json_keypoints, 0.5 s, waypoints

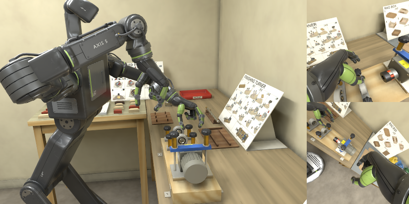R 386 -300 1168, -33 -10 -94, 90 27 -34, 26, tips 15 18 124, 15 75 126, 7 44 74, -10 40 66, -22 39 60. L 489 18 974, 18 -45 -88, -97 -24 -8, 53, tips 15 -14 124, 24 -82 126, 6 -83 125, -10 -40 66, -22 -39 59. Base. Camera 568 -1030 1407, -21 93 -29, 98 21 -5
{"right": {"points": [425.4, -288.2, 1281.1, 365.5, -306.6, 1176.2, 407.1, -294.0, 1160.5], "thumb": [15.0, 18.4, 124.2], "index": [14.8, 75.4, 125.8], "middle": [6.6, 43.9, 73.9], "ring": [-9.8, 40.0, 65.8], "little": [-21.5, 38.8, 59.6]}, "left": {"points": [466.8, 71.2, 1079.2, 453.2, 8.6, 971.3, 524.2, 26.6, 976.9], "thumb": [15.0, -14.3, 124.4], "index": [23.6, -82.0, 125.7], "middle": [6.2, -83.5, 125.3], "ring": [-10.0, -40.2, 65.7], "little": [-21.6, -38.5, 59.0]}, "base": [0.0, 0.0, 0.000]}

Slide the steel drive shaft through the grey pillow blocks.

{"right": {"points": [425.3, -288.2, 1280.9, 365.4, -306.7, 1176.0, 406.9, -294.2, 1160.2], "thumb": [15.2, 18.5, 124.2], "index": [14.8, 75.2, 125.8], "middle": [6.6, 43.8, 73.5], "ring": [-9.8, 40.0, 65.5], "little": [-21.4, 38.8, 59.6]}, "left": {"points": [491.6, 176.4, 1090.4, 483.0, 127.6, 977.8, 535.2, 141.0, 980.9], "thumb": [15.6, -22.6, 123.9], "index": [23.6, -72.6, 125.3], "middle": [6.2, -73.2, 124.8], "ring": [-10.1, -40.3, 65.9], "little": [-20.6, -39.5, 59.5]}, "base": [0.1, -0.3, 0.000]}
